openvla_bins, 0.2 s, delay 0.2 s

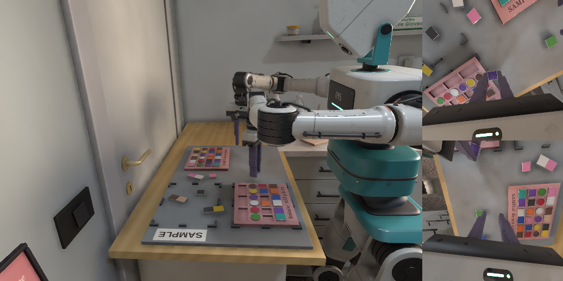R 135 7 1136, 5 94 35, -95 -6 30, 37. L 160 112 978, 4 94 35, 49 -32 81, 27. Base. Camera 509, -5 -94 -34

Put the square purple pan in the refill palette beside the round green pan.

109 138 112 131 177 147 74 129 136 94 126 115 123 44 128 128 128
